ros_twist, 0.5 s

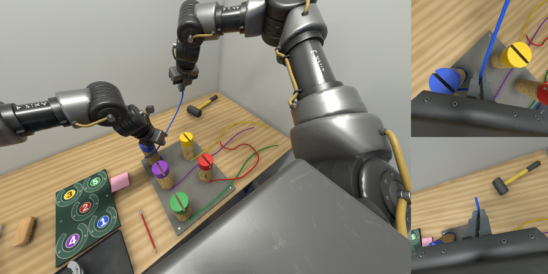R 681 -274 1104, 48 0 -88, -1 -100 -1, 4. L 536 -89 975, 23 -33 -92, -81 -59 1, 5. Base. Camera 117 -43 1428, 56 -36 -74, -54 -84 0

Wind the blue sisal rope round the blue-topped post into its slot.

right_twist: {linear: {x: 0.098, y: 0.138, z: -0.031}, angular: {x: 0.00, y: -0.11, z: 0.15}}
right_gripper: {position: 0.000}
left_twist: {linear: {x: -0.020, y: 0.036, z: 0.012}, angular: {x: 0.01, y: 0.03, z: 0.68}}
left_gripper: {position: 0.005}
cmd_vel: {linear: {x: 0.000, y: 0.000}, angular: {z: 0.000}}
